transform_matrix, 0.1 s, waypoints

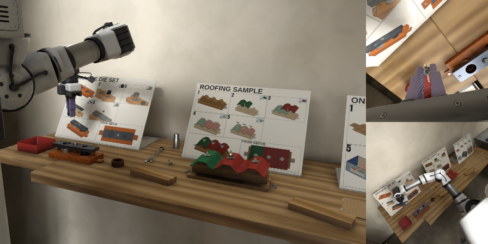R 694 334 135, 0 0 -100, -31 -95 0, 12. Base. Camera -138 -675 396, 84 50 -22, 52 -86 3
matrix: 0.949 -0.315 0.000 0.694 -0.315 -0.949 -0.001 0.334 0.000 0.001 -1.000 0.135; gripper: 0.012
base: 0.000 0.000 0.000

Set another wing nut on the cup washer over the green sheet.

matrix: 0.949 -0.315 0.000 0.699 -0.315 -0.949 0.001 0.231 -0.001 0.000 -1.000 0.137; gripper: 0.000
base: 0.001 0.000 0.000
